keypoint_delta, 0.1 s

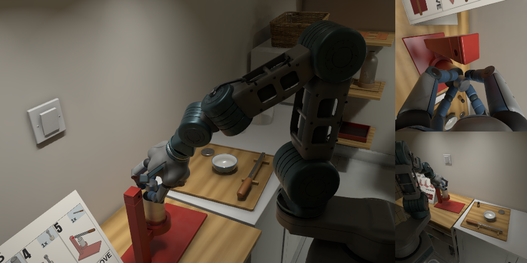R -138 526 724, -48 81 34, -7 -42 91, 27, tips 0 -22 157, 24 0 157, 0 24 158, -23 0 156. Camera 740, -2 46 89, 100 4 0

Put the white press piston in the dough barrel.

R501500500497488525501511476t500507497i488500494m500487494r510500495
